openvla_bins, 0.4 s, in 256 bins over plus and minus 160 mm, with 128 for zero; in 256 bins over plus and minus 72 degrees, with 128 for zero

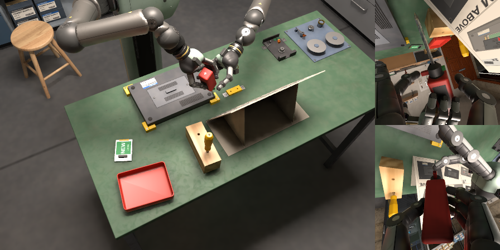R 76 -169 1207, 60 52 61, 58 -81 12, 36, tips 0 -29 145, 23 25 147, 0 25 147, -23 23 146. L 94 -163 1251, -58 81 -10, 64 38 -67, 71, tips 0 45 145, 23 -101 131, 0 -44 147, -23 -101 131. Base. Camera 1183, 1 -53 -85

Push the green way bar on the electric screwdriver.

128 128 128 128 128 128 43 128 128 128 128 128 128 128 128 128 128 128 128 128 128 128 128 128 128 105 128 118 128 128 128 128 128 136 128 128 128 128 128 128 128
